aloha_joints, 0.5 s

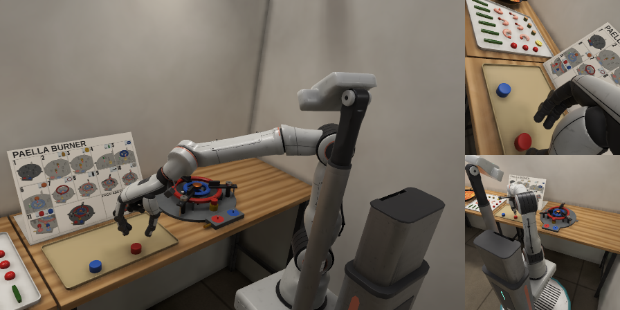R joints -51 -4 113 -14 40 -5, 397 435 88, 1 -1 -100, 67 75 -1, 46, tips 21 33 177, 34 100 178, 9 100 178, -14 57 94, -31 56 85. Torso joints 301. Base. Camera -480 796 760, 72 -57 -39, -58 -81 12
[-0.888, -0.067, 1.968, -0.247, 0.698, -0.095, 0.33, 0.021, 0.033, 0.177, 0.034, 0.100, 0.178, 0.009, 0.100, 0.178, -0.014, 0.057, 0.094, -0.031, 0.056, 0.085, 0.301, 0.000, 0.000, 0.000]

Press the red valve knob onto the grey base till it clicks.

[-0.885, -0.058, 2.005, -0.217, 0.633, -0.085, 0.34, 0.022, 0.033, 0.177, 0.034, 0.100, 0.178, 0.009, 0.100, 0.178, -0.014, 0.057, 0.094, -0.030, 0.056, 0.084, 0.301, 0.000, 0.000, 0.000]
